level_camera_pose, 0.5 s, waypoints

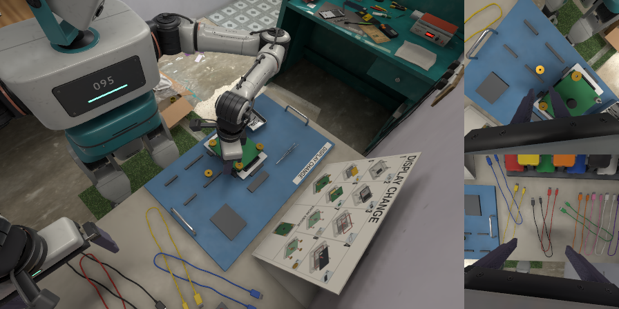R -253 539 49, 0 100 0, -76 0 -65, 128. L 34 665 365, 0 100 0, -17 1 98, 38. Base. Camera 1598, 7 85 52, 100 -8 0
R437635262500600500424500435128 L509666341500600500483501598038 B500500500

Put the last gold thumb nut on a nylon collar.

L502670340500600499403500523038
